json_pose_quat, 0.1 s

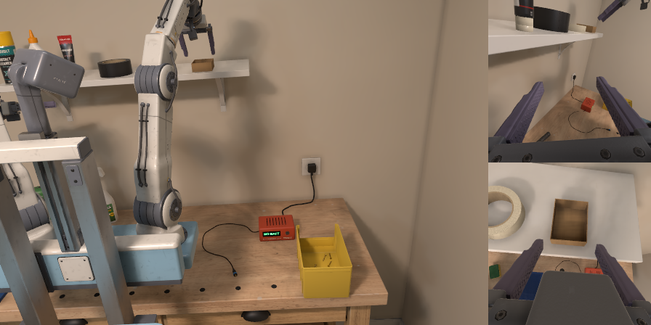R 706 -287 732, 64 0 -77, 0 -100 0, 80. L 622 214 604, 43 -90 -7, -87 -43 25, 80. Camera -596 -457 894, 91 3 -41, 1 -100 -7
{"right": {"position": [0.706, -0.287, 0.732], "rotation": [0.002, 0.941, 0.001, 0.338], "gripper": 0.080}, "left": {"position": [0.622, 0.214, 0.604], "rotation": [0.434, 0.662, -0.312, 0.526], "gripper": 0.080}}

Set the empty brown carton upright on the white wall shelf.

{"right": {"position": [0.658, -0.285, 0.746], "rotation": [0.000, 0.943, 0.001, 0.332]}, "left": {"position": [0.622, 0.214, 0.605]}}
